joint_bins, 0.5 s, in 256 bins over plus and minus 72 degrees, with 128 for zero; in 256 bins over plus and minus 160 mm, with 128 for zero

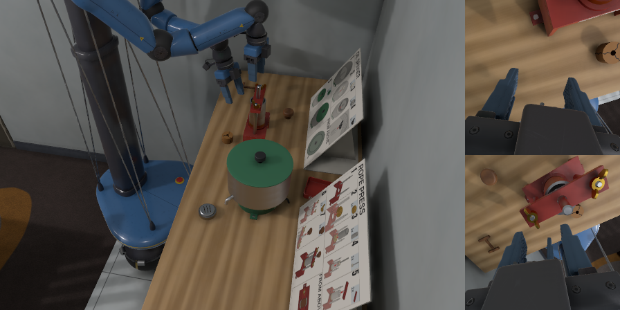R joints -43 34 77 -2 -109 40, 499 155 265, 4 1 -100, 4 -100 -1, 48. L joints -4 -21 113 1 -71 -4, 390 190 105, 35 -5 -94, -13 -99 0, 64. Torso joints 830. Base. Camera 1049 -928 1083, -36 60 -71, 86 51 0

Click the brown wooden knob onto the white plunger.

140 93 173 123 136 93 130 147 157 99 127 131 131 173 128 128 128 128
